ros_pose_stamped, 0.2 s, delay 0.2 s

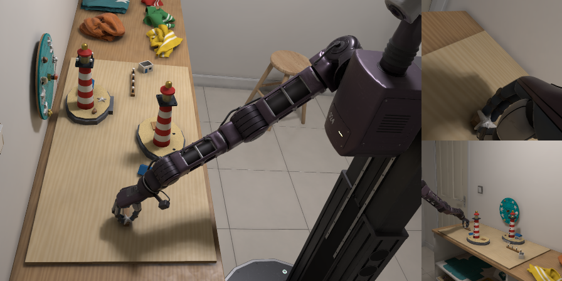R 622 -18 33, -1 0 -100, 100 0 -1, 16, tips 13 25 105, 20 54 105, 5 53 106, -8 34 56, -18 33 50. Base. Camera 669 784 1032, -22 -74 -64, -98 14 17
pose: {position: {x: 0.6221, y: -0.0176, z: 0.0326}, orientation: {x: -0.706, y: -0.709, z: 0.003, w: 0.003}}
gripper: {position: 0.0155}
thumb: {thumb_x: 0.0127, thumb_y: 0.0252, thumb_z: 0.1046}
index: {index_x: 0.0200, index_y: 0.0537, index_z: 0.1055}
middle: {middle_x: 0.0052, middle_y: 0.0529, middle_z: 0.1059}
ring: {ring_x: -0.0083, ring_y: 0.0338, ring_z: 0.0555}
little: {little_x: -0.0183, little_y: 0.0332, little_z: 0.0504}
base: {forward: 0.0000, left: 0.0000, turn_left: 0.000}

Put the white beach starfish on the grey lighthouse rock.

pose: {position: {x: 0.6216, y: -0.0175, z: 0.0322}, orientation: {x: -0.706, y: -0.709, z: 0.003, w: 0.003}}
gripper: {position: 0.0000}
thumb: {thumb_x: 0.0135, thumb_y: 0.0319, thumb_z: 0.1023}
index: {index_x: 0.0193, index_y: 0.0493, index_z: 0.1044}
middle: {middle_x: 0.0052, middle_y: 0.0475, middle_z: 0.1035}
ring: {ring_x: -0.0083, ring_y: 0.0338, ring_z: 0.0535}
little: {little_x: -0.0173, little_y: 0.0331, little_z: 0.0488}
base: {forward: 0.0000, left: -0.0001, turn_left: 0.000}
